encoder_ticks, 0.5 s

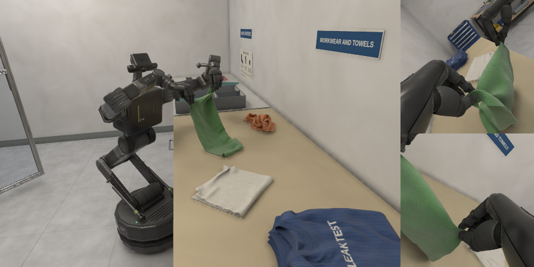R joints 125 24 -76 121 63 -84 78, 451 40 1078, 37 16 -92, 84 36 40, 0, tips 16 40 124, 22 53 127, 3 49 125, -13 47 122, -28 49 109. L joints 118 77 -69 109 123 -66 -16, 446 255 1105, 24 -30 -92, -52 76 -39, 0, tips 20 -43 123, 23 -58 128, 2 -48 126, -12 -47 122, -28 -49 109. Torso joints 166. Base. Camera 1379 -1018 1458, -59 71 -37, 78 62 -6
3475,2325,1179,3428,2760,1095,2933,0,16,40,124,22,53,127,3,49,125,-13,47,122,-28,49,109,3394,2922,1266,3284,3451,1293,1869,0,20,-43,123,23,-58,128,2,-48,126,-12,-47,122,-28,-49,109,166,0,0,2048

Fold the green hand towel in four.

3467,2291,1197,3505,2855,1028,3011,0,20,73,107,18,29,116,5,40,120,-13,47,122,-28,49,109,3382,2995,1279,3403,3471,1225,1891,0,19,-74,107,19,-30,115,4,-39,121,-12,-47,122,-28,-49,109,166,0,0,2048
